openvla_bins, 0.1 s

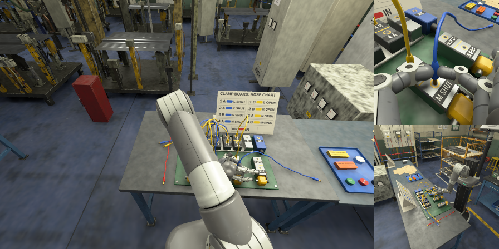R 297 221 930, 79 -4 61, 53 54 -65, 4, tips 0 -17 157, 30 99 175, 0 11 160, -30 94 176. Base. Head -13 45. Camera 904, 0 -70 -71

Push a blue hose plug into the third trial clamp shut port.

129 129 129 128 128 128 0 128 128 128 128 128 128 128 128 128 128 128 128 128 128 128 128 128
